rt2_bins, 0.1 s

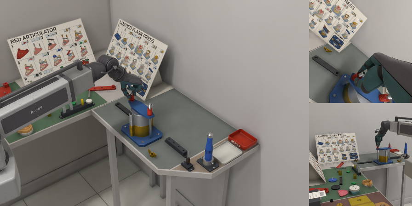R 709 126 1016, 1 0 -100, 100 6 1, 0, tips 16 35 121, 16 64 122, 7 33 70, -8 29 65, -17 31 57. Base. Camera -47 -1183 2029, 46 68 -57, 83 -56 -1

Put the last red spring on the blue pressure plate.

0 128 128 127 128 128 128 255 128 128 128 128 128 128 128 128 128 128 128 128 128 128 128 128 128 128
